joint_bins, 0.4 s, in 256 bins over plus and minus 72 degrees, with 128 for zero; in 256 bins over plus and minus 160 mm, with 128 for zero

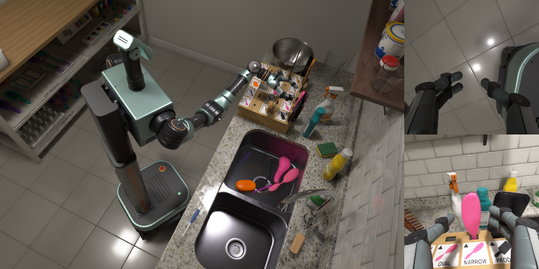R joints 55 -16 57 -79 -78 155, 750 -288 1123, 47 -85 -25, -88 -48 -4, 61, tips 0 -40 145, 12 39 147, -12 38 147. L joints -13 8 34 0 -16 90, 131 353 385, 8 13 -99, -2 -99 -13, 32, tips 0 25 145, 12 -24 147, -12 -23 146. Torso joints 687. Base. Camera -221 -796 2193, 34 43 -84, 82 -57 4

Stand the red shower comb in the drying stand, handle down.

130 138 163 174 94 101 234 128 113 128 128 143 128 128 143 128 128 128 128 128 128 128 65 128 128 128 128 128 128 128 128 128 128 128 128 128
